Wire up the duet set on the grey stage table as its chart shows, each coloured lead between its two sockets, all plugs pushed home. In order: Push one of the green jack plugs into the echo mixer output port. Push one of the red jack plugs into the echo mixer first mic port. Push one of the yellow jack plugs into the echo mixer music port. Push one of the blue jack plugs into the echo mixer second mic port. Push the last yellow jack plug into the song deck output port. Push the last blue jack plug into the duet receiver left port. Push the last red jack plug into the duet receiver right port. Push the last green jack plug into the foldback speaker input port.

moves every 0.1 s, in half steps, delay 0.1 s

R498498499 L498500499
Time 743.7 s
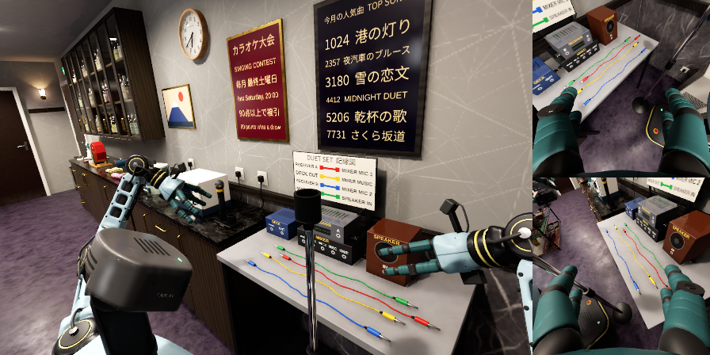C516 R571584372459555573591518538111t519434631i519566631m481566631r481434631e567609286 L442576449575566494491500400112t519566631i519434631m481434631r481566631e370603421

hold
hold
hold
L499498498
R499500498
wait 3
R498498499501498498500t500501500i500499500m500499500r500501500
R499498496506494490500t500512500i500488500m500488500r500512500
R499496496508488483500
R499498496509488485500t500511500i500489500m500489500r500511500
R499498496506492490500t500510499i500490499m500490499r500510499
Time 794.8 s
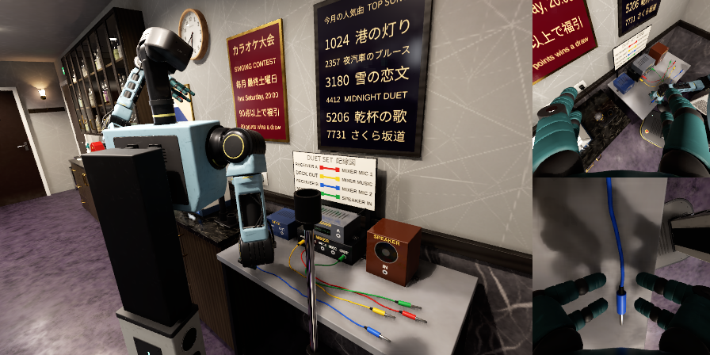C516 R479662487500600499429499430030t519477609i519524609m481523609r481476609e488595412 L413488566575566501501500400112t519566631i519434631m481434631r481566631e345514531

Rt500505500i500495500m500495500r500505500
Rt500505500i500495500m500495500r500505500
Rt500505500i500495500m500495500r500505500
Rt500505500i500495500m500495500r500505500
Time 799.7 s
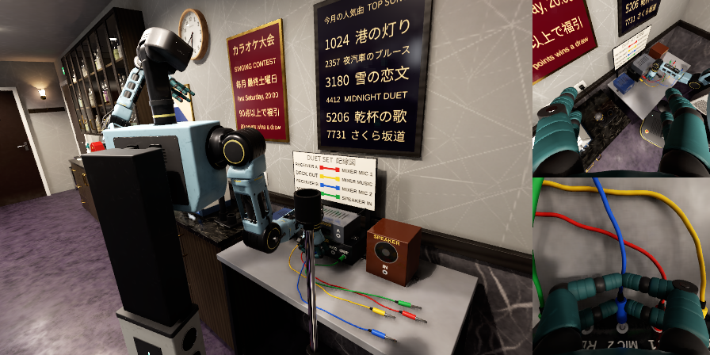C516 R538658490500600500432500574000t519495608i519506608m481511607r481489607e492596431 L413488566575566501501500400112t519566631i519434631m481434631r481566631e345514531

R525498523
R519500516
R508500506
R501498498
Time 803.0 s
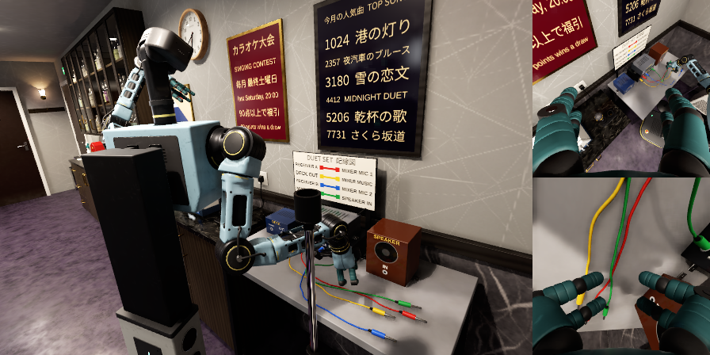C516 R562647438527595515530477592038t519473611i519527612m481527612r481472612e474593403 L413488566575566501501500400112t519566631i519434631m481434631r481566631e345514532

R540520409481548546500
R529516430483536539500
R520510449487526530500
R510506468492516519500
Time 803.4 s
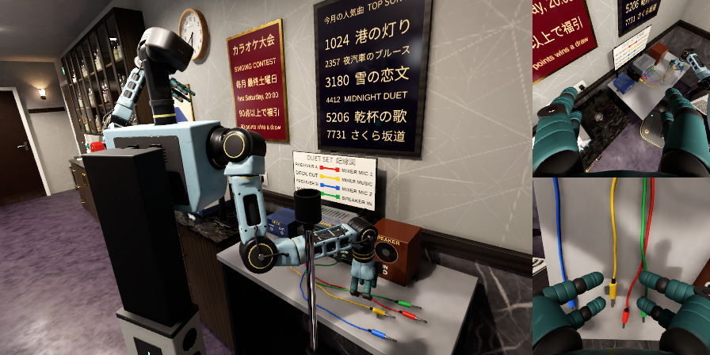C516 R568650424507600503556494583038t519473611i519527612m481527612r481472612e489594405 L414488566575566501501500400112t519566631i519434631m481434631r481566631e345514532

R504502482
hold
hold
hold
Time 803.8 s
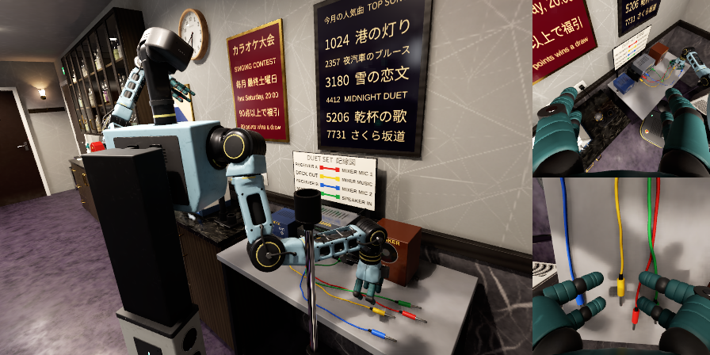C516 R569651421501600500560500580038t519473611i519527612m481527612r481472612e494594406 L413488566575566501501500400112t519566631i519434631m481434631r481566631e345514532

hold
R501526498501500502500t500503498i500497498m500498498r500503498
R502552499
R500568500t500503498i500497498m500498498r500503498
R500568500500502500500t500503499i500497498m500497498r500503498
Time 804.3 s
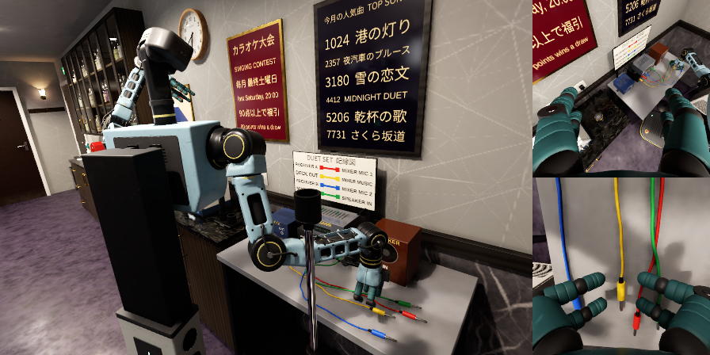C516 R569655421500600500560500580034t519475610i519525610m481526611r481475611e495594406 L413488566575566501501500400112t519566631i519434631m481434631r481566631e345514532

R498554499t500504500i500497499m500497499r500503499
R498540499t500505500i500496499m500496499r500504499
Rt500505500i500495500m500495500r500505500
Rt500505500i500495500m500495500r500505500
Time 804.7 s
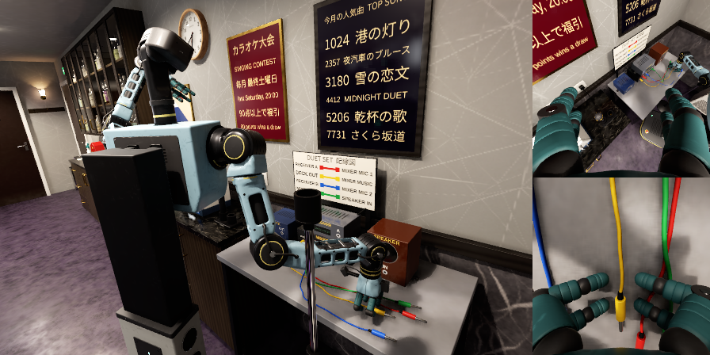C516 R569663421499600500561501579025t519480609i519522609m481523609r481478609e496594407 L414488566575566501501500400112t519566631i519434631m481434631r481566631e345514532

R499504498t500505500i500495500m500495500r500505500
Rt500505500i500495500m500495500r500505500
Rt500505500i500495500m500495500r500505500
Rt500505500i500495500m500495500r500505500
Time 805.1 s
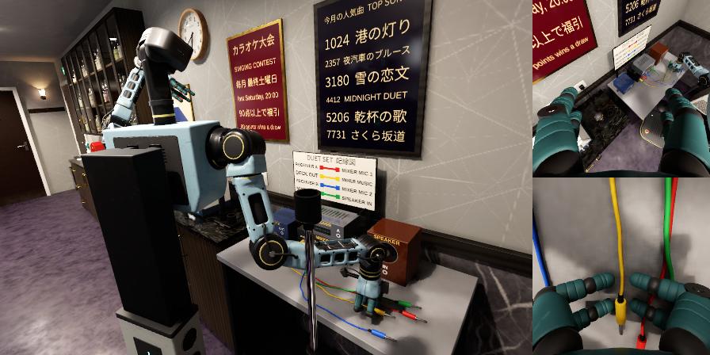C516 R569664422500600500561500579013t519486609i519516609m481517609r481484609e496594408 L413488566575566501501500400112t519566631i519434631m481434631r481566631e345514532

Rt500505500i500495500m500495500r500505500
Rt500505500i500496500m500496500r500502500
Rt500505500i500496500m500501500r500499500
Rt500504500i500495500r500499500
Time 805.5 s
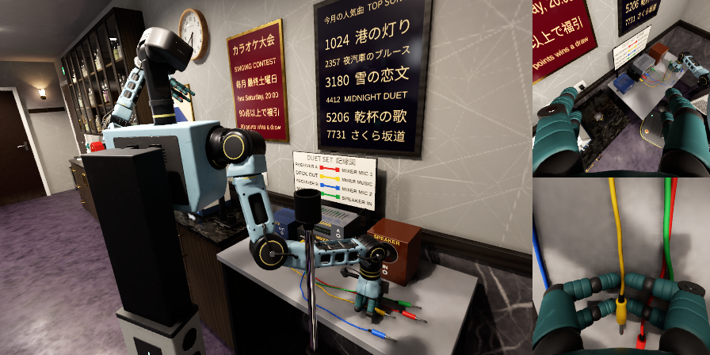C516 R569664422500600500561500579003t519491609i519511609m481513609r481487609e496594408 L413488566575566501501500400112t519566631i519434631m481434631r481566631e345514532

Rt500505500
Rt500505500i500495500
Rt500500499i500499500m500499500r500501500
Rt500506495i500490493m500490494r500510494
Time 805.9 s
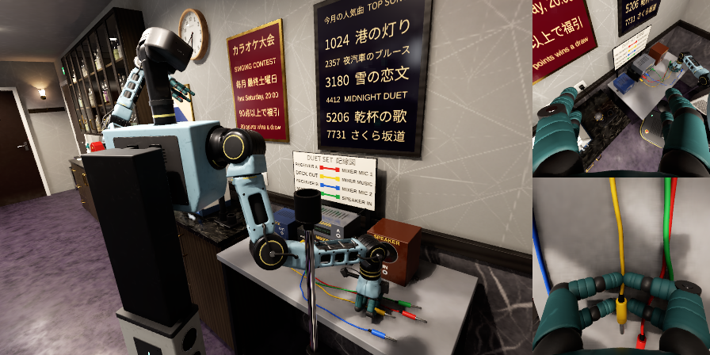C516 R569664421500600500561500579000t519495610i519509610m481515609r481486609e496594408 L413488566575566501501500400112t519566631i519434631m481434631r481566631e345514532

R499500498t500511489i500482484m500482486r500518486
R498480499t500515486i500478478m500478480r500522480
R495454503498498499500m500480481
R477430525492488492500e465502499
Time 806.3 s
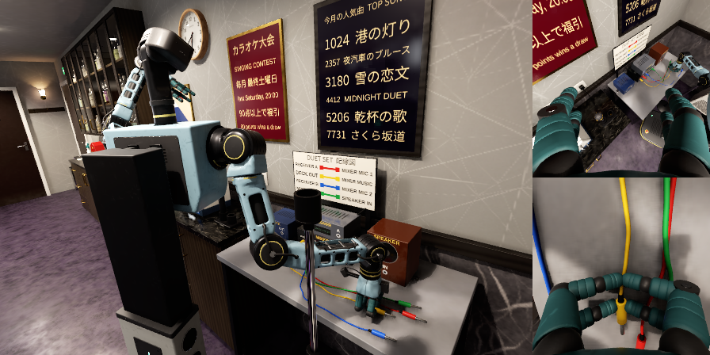C516 R569663422500600500561500579000t519496608i519508608m481511607r481489608e496594408 L414488566575566501501500400112t519566631i519434631m481434631r481566631e345514532

R455418551481476484500m500481482
R433416582473464476500
R415418603469456469500
R405424620474450463500
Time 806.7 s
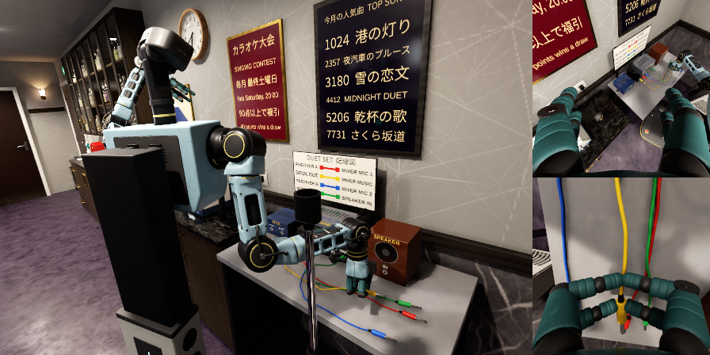C516 R563651429509599490551504586000t519496608i519508609m481511607r481489608e488594407 L414488566575566501501500400112t519566631i519434631m481434631r481566631e345514532

R399432628483448465500
R395444635499446471500
R391454638513444480500
R388468641527444493500
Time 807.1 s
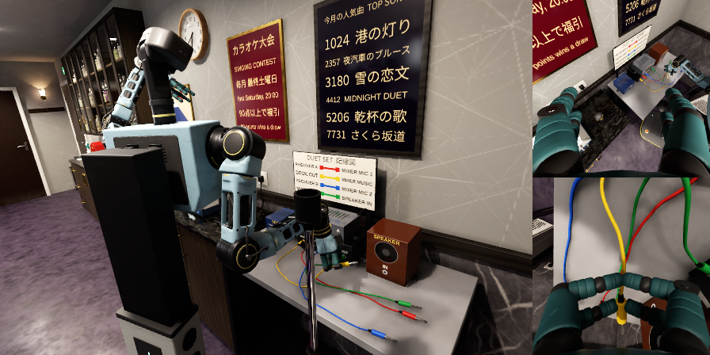C516 R550642446528595485530506595000t519496608i519508609m481511607r481489608e476593405 L413488566575566501501500400112t519566631i519434631m481434631r481566631e345514532

R387478643538442504500
R385486646545442515500
R385492646547440523500
R387498643543438528500e502506516
